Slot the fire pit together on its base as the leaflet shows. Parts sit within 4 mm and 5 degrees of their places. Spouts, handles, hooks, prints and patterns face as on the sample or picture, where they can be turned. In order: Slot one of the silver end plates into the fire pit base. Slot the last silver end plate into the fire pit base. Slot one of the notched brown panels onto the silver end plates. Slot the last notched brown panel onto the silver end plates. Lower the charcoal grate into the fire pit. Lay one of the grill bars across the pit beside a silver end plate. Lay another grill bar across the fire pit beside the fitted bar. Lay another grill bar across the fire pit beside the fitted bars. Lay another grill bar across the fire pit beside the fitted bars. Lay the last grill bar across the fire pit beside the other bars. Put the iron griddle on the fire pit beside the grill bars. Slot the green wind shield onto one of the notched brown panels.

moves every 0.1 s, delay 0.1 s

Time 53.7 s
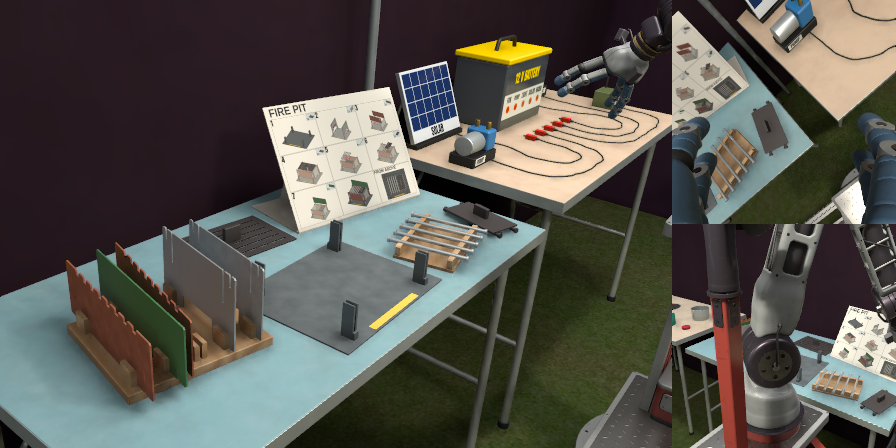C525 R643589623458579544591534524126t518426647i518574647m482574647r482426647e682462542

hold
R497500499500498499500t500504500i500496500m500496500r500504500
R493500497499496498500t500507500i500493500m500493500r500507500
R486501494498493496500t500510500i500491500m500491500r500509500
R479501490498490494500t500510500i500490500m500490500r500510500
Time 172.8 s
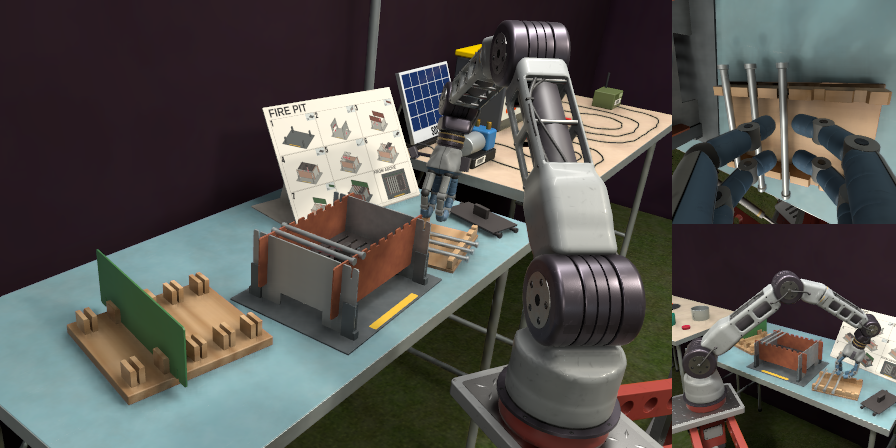C525 R562654597486594469540535585013t518485646i518515647m482515647r482485647e580552533

hold
R499505498t500497501i500502500m500502500r500498500
R498511496
R497516495
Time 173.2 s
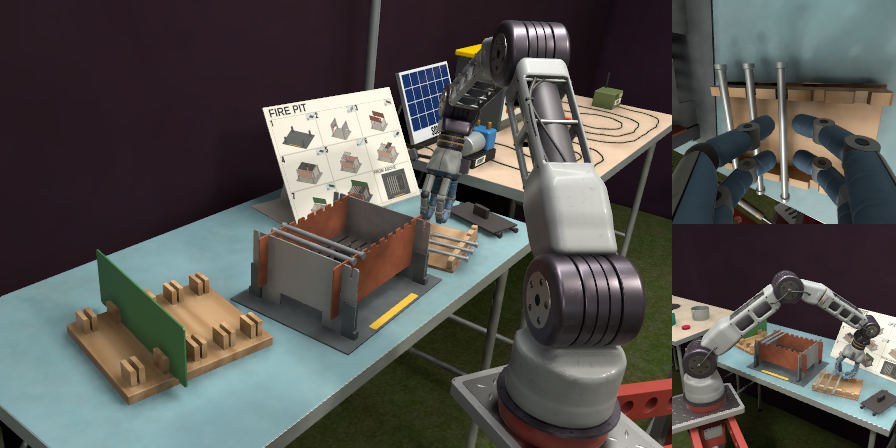C525 R561656596486594469540534585017t518483647i518516647m482517647r482484647e580552533

R497518494
R498517494
R498514495
hold
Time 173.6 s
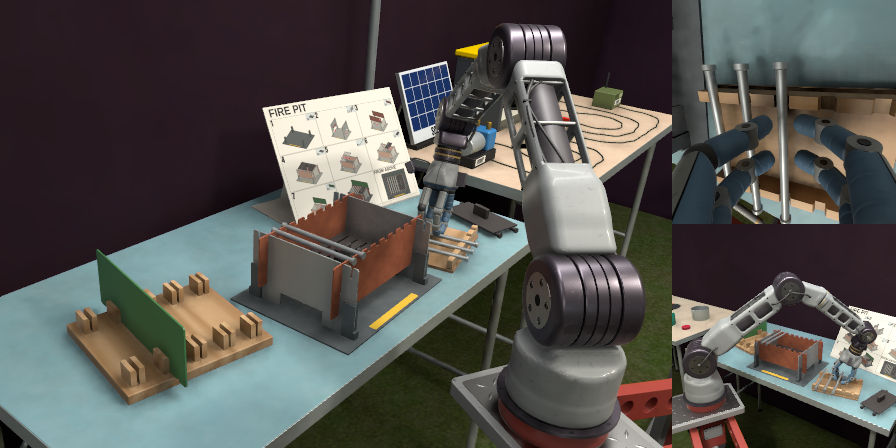C525 R560662594486594469540534585018t518483647i518517647m482517647r482483647e579553534

R500503499
hold
R500500500
hold
Rt500505500i500495500m500496500r500505500
Rt500506500i500494500m500495500r500506500
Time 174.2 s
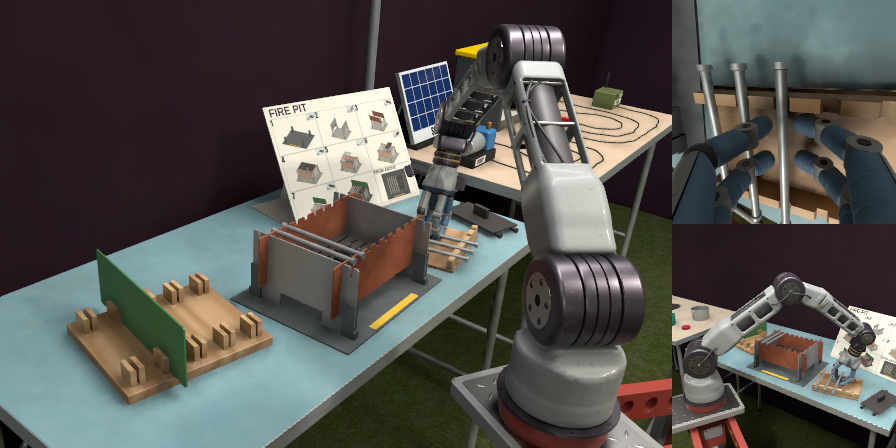C525 R560663594486594469540534585018t518483647i518517647m482517647r482483647e579553534

Rt500506500i500494500m500495500r500506500
Rt500506500i500493500m500494500r500506500
Rt500502499i500498499m500495499r500506499
Rt500503499i500496498m500497499r500504499
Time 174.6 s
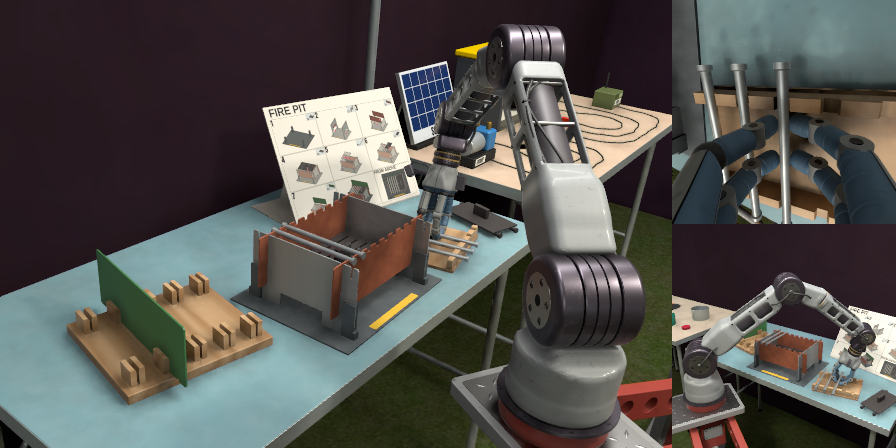C525 R560663594486594469540534585006t518489648i518511648m482512647r482489648e579553534

Rt500507497i500490496m500493497r500508496
Rt500510496i500485494m500488495r500513494
Rt500510495i500484493m500486494r500514493
hold
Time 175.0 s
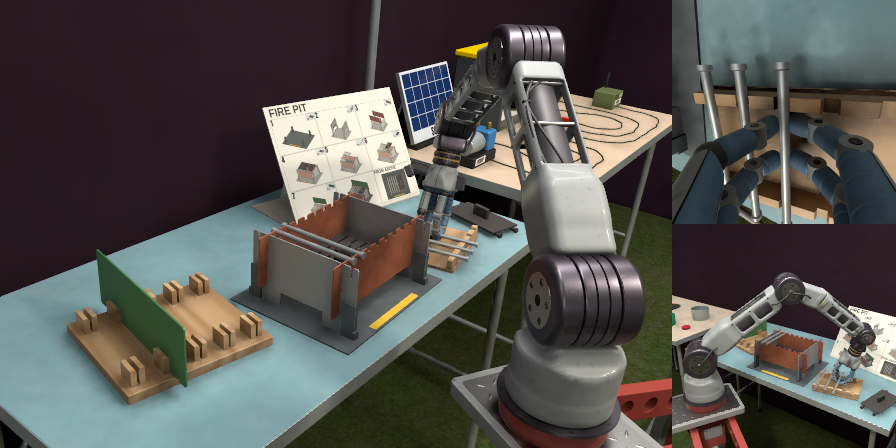C525 R560663593486594469540534585004t518490647i518511647m482511647r482490647e579553534

hold
R500495500
R500489500
R498477498
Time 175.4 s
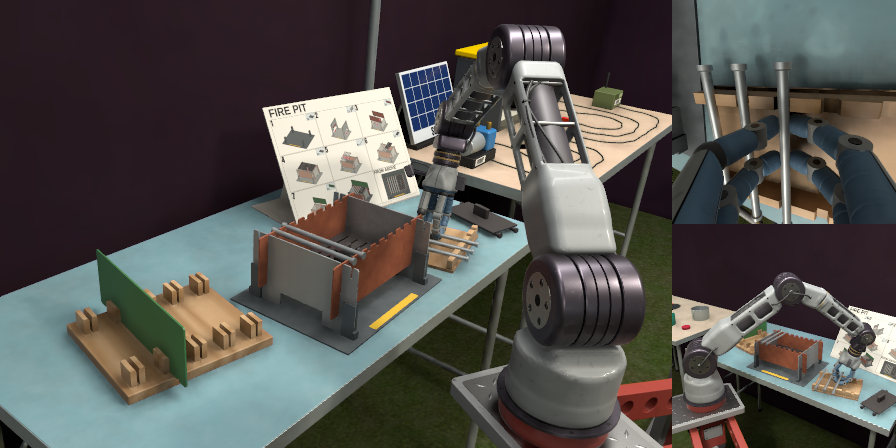C525 R560662593486594469540534585004t518490646i518510647m482511647r482491646e579552533

R494468494
R487463486500501500500
R481463479499502500500
R475464473499503500500
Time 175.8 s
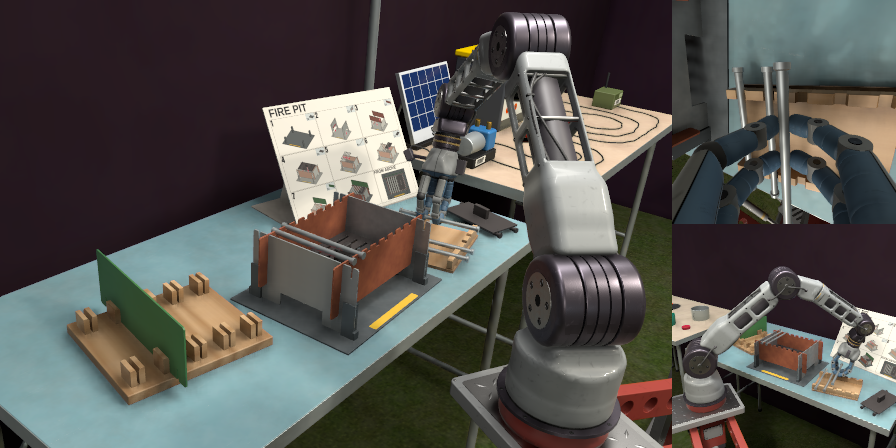C525 R557649590485594469541534585004t518490646i518510647m482511647r482491646e578544526

R473466471
R470468468500502500500
R469470467500503500500
R467473465500503499500
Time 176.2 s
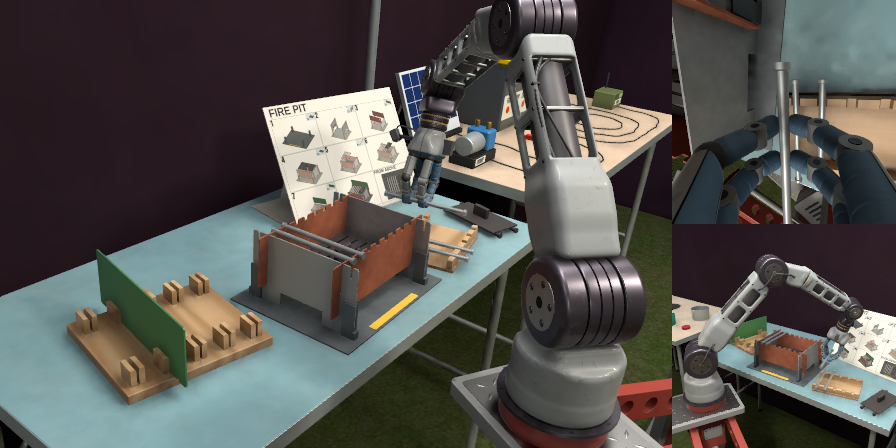C525 R545636578484594470544534583004t518490646i518510647m482511647r482491646e574534513

R467476464499503499500
R465480462499503500500
R465484462499503501500
R464490461500503500500
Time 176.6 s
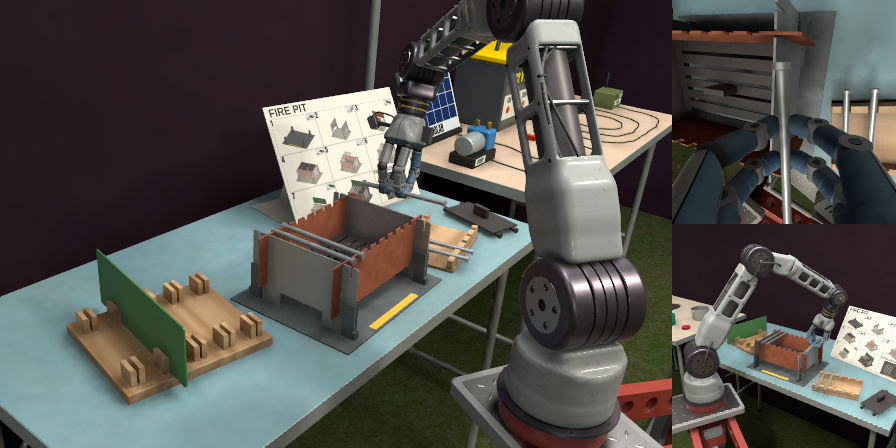C525 R531627564484594470548534581004t518490646i518510647m482511647r482491646e570526501

R463494461500503500500
R463500460500503500500
R464504462499503500500
R467507464499503500500
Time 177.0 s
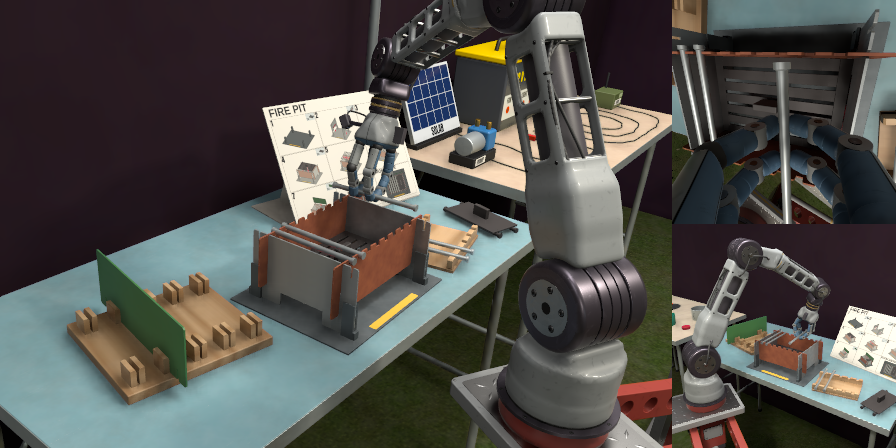C525 R516625548483594471551533579004t518490646i518510647m482511647r482491646e566523492

R469507467500503500500
R473508471500503500500
R477509475t500509496m500486493
R485509484
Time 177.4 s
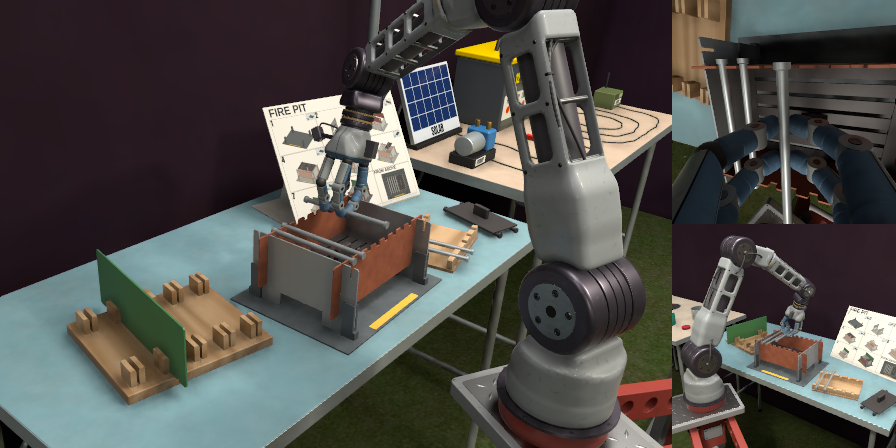C525 R503628536483594472554533577004t518490646i518510647m482511647r482491646e562522487

R493509492500501501500
hold
hold
R500500501
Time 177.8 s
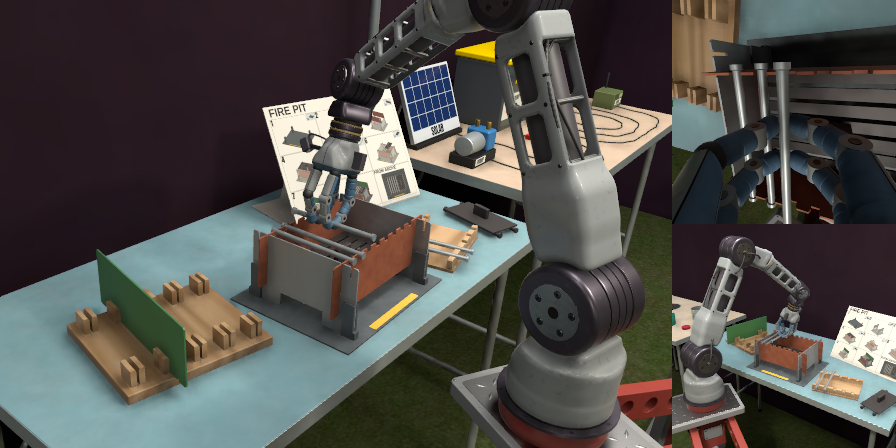C525 R500631533482594472555534577004t518490646i518510647m482511646r482491646e561522487

hold
hold
R500502500
R500504500
R500506500
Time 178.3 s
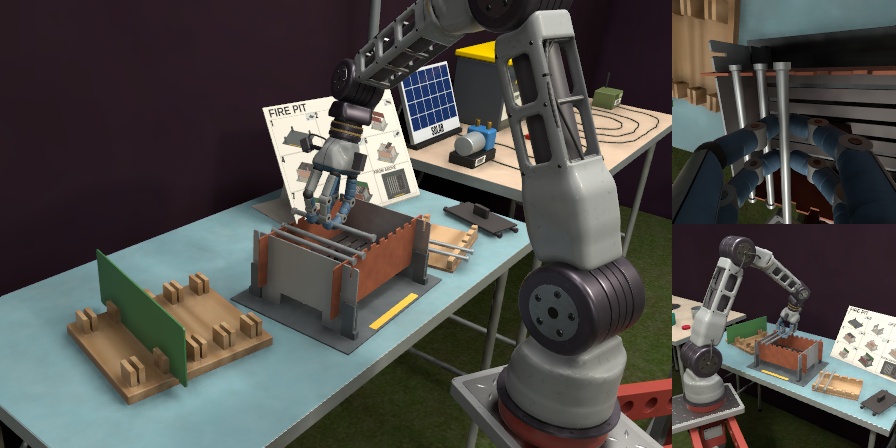C525 R500632533481594472555534577004t518490646i518510647m482511646r482491646e561522487

R500507500500501500500
R500508500
R500507500
R500507500
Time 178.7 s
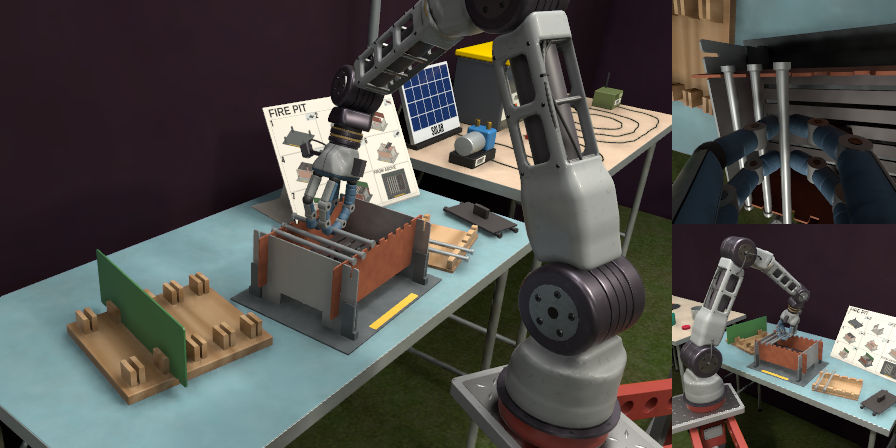C525 R500635533481594472555534576004t518490646i518510647m482511646r482491646e560523488

R500506500
hold
hold
hold
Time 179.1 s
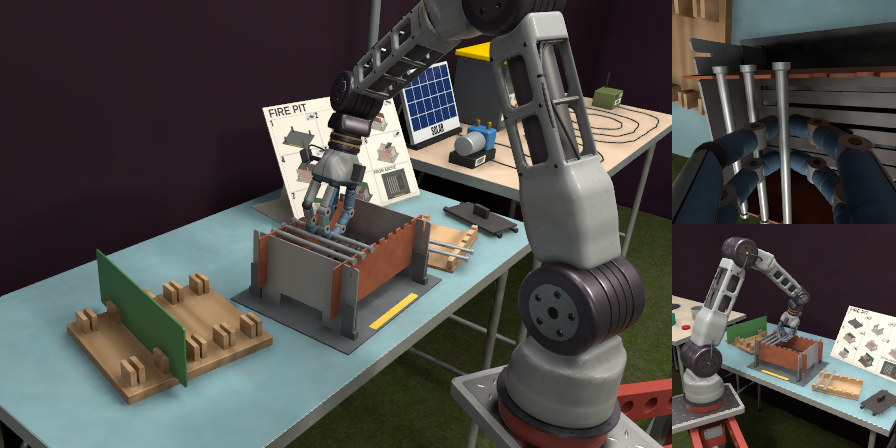C525 R500637533481594472555534576004t518490646i518510647m482511646r482491646e559523489

Rt500505498i500492497m500493497r500506498
R500500500t500501500i500499500m500499500r500501500
Rt500499500i500501500m500501500r500499500
hold
Rt500499499i500501499m500501499r500500499
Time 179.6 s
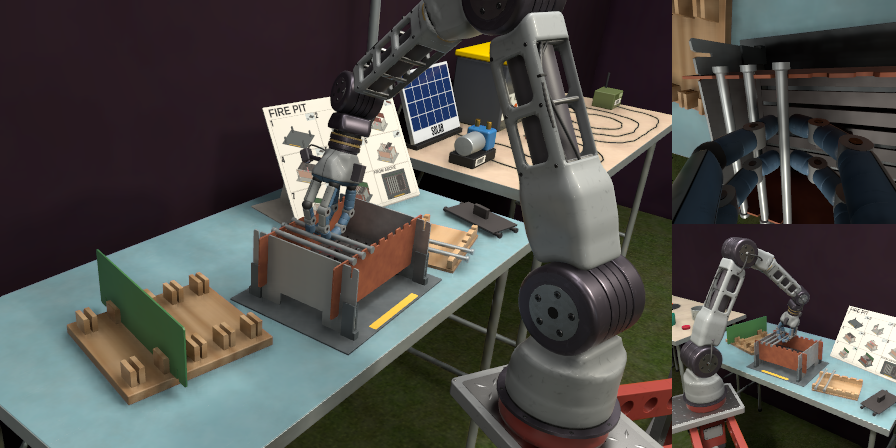C525 R500637533481594472555534576007t518488647i518512647m482512647r482489647e559523489

Rr500499500
Rt500497500i500503500m500503500r500497500
hold
Ri500503500r500497500
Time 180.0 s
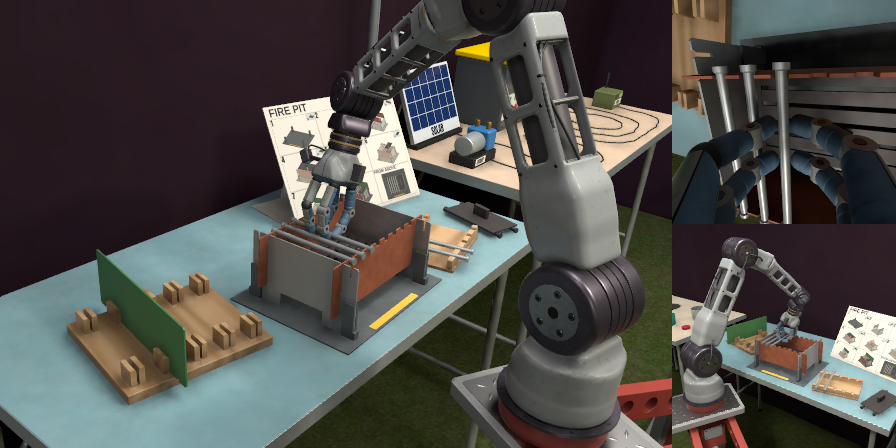C525 R500637533481594472555534576013t518486647i518514647m482515646r482486647e559523489

Rm500500501
Ri500501500
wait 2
R501493501
R503485504
R513478514500499500500
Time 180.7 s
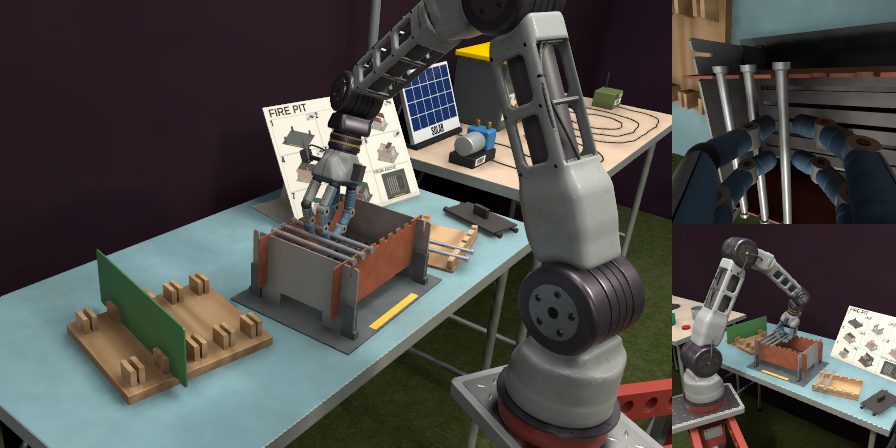C525 R500635533481594472555534576014t518485647i518516647m482515647r482485647e560523488

R524477525500498500500
R533478534500497500500
R536483538500496500500
R539489540500496500500
